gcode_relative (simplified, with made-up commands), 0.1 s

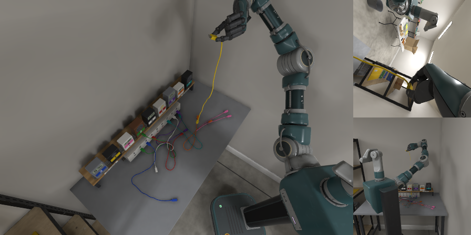R 324 -502 766, 90 26 -35, -28 96 0, 4, tips 15 33 124, 16 60 126, 6 45 63, -10 43 56, -22 42 51. Base. Camera 526 45 1119, -6 -55 -83, -99 11 0

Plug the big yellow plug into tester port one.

G91 G1 X0.0 Y1.0 Z-7.4 A-0.1 B0.5 C0.0 S0.0
